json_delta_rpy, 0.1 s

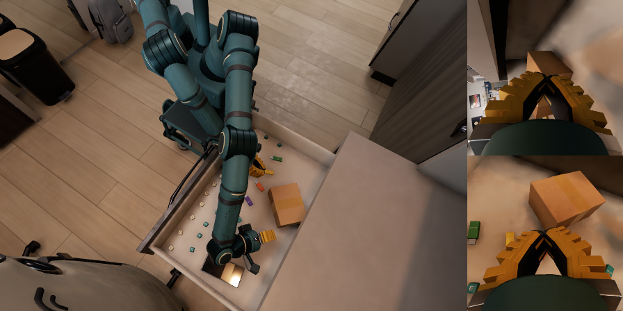R 281 447 114, -7 84 -55, 89 30 34, 0. L 468 594 96, -70 59 -40, 29 -29 -91, 0. Camera 639 516 974, -37 -20 -90, -54 84 4

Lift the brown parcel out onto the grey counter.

{"right": {"position": {"x": -6.7, "y": 11.1, "z": -10.1}}, "left": {"position": {"x": -7.4, "y": 10.4, "z": -8.2}}}
